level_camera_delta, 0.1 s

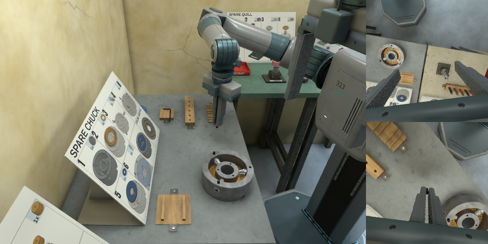R 122 537 730, 0 100 0, 63 1 -77, 7. L 222 234 341, 0 100 0, 32 0 -95, 128. Base. Camera 648, 0 59 80, 100 0 0

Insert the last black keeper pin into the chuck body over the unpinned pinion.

R533496427499483500493 L500500500500500500500 B500500500
